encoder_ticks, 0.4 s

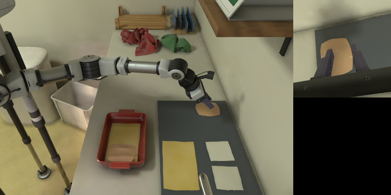R joints -68 85 77 55 116 59 -23, 864 527 952, 55 37 -75, 56 -83 0, 37. Torso joints 622. Base. Camera 1047 -235 1604, -42 64 -65, 84 55 0
1270,3017,2926,2673,3367,2718,1791,37,622,0,0,2048

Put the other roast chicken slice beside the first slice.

1292,3014,2925,2626,3362,2698,1817,37,622,0,0,2048
